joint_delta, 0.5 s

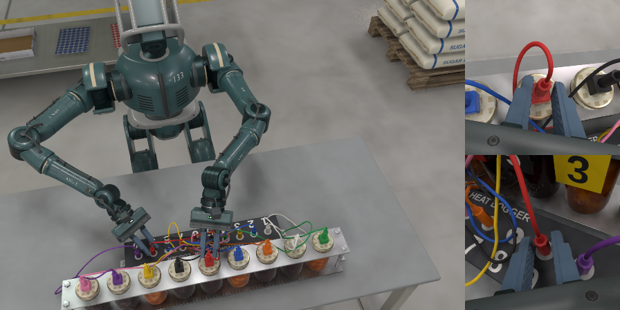R joints 97 47 -114 101 55 -24 45, 600 -138 890, 66 45 -61, 57 -82 1, 21. L joints 93 11 -82 54 70 -57 24, 724 22 1008, 65 -27 -71, -38 -92 0, 21. Torso joints 319. Base. Camera 1261 -49 2050, -63 16 -76, 26 97 -1

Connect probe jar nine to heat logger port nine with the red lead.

R517513492518509494497504 L519512478521518501514514 B500500500
